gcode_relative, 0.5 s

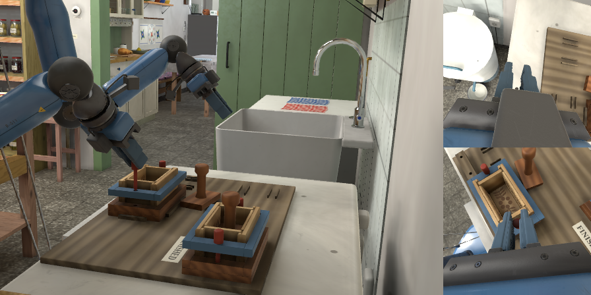R 435 -53 134, 27 61 -75, 92 -38 2, 14. L 513 380 168, 68 -1 -73, 0 -100 1, 17. Base. Camera 825 -974 397, -22 95 -23, 97 24 4

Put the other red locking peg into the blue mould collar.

T1 G91 G1 X-1.5 Y0.1 Z-24.7 A0.0 B0.0 C0.0 S0.4
